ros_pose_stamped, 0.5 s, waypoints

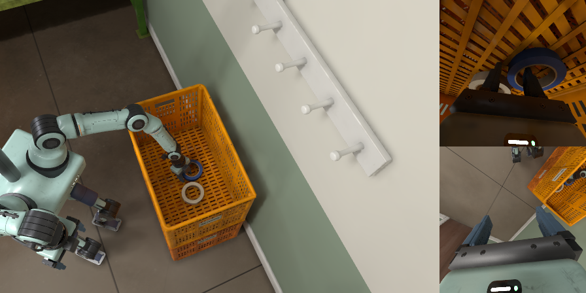R 286 -174 1182, 0 0 -100, 0 100 0, 94. L 370 392 409, 27 -8 -96, 29 96 0, 46. Camera 664 -239 2237, -9 42 -90, 94 35 6
right_pose: {position: {x: 0.2858, y: -0.1740, z: 1.1824}, orientation: {x: 0.001, y: 1.000, z: 0.001, w: 0.001}}
right_gripper: {position: 0.0940}
left_pose: {position: {x: 0.3696, y: 0.3918, z: 0.4093}, orientation: {x: 0.146, y: 0.979, z: -0.023, w: 0.139}}
left_gripper: {position: 0.0464}

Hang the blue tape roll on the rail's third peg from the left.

right_pose: {position: {x: 0.2857, y: -0.1740, z: 1.1825}, orientation: {x: 0.001, y: 1.000, z: 0.001, w: 0.001}}
left_pose: {position: {x: 0.3708, y: 0.3910, z: 0.4061}, orientation: {x: 0.147, y: 0.979, z: -0.019, w: 0.138}}
left_gripper: {position: 0.0064}
